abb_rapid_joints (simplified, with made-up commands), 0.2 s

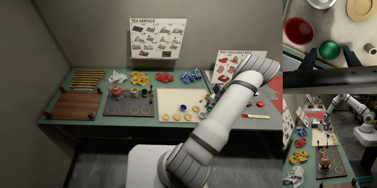R joints 42 56 92 0 33 14, 494 -386 28, -1 0 -100, 82 57 -1, 61. Torso joints 581. Base. Camera 0 151 806, 63 1 -78, 2 -100 0
MoveAbsJ [41.6,55.9,91.7,-0.4,32.8,13.9], v10, fine, tool0;
g_MoveTo 61.2;
Set_torso [580.6];
Set_base [0.0,0.0,0.0];

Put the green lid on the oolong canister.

MoveAbsJ [41.7,56.0,91.8,-0.4,32.5,13.9], v10, fine, tool0;
Set_base [0.2,0.0,0.0];
